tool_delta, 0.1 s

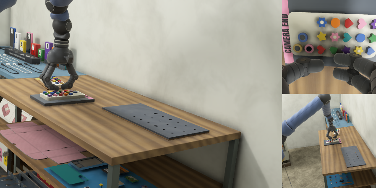R -304 395 1694, 0 100 1, -81 0 -58, 16, tips 0 -20 158, 15 18 160, -15 18 160. Base. Camera 429, 2 22 97, 100 -9 0

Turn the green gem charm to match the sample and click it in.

R502495501500500499484t500500501i500478487m500500500 B500500500
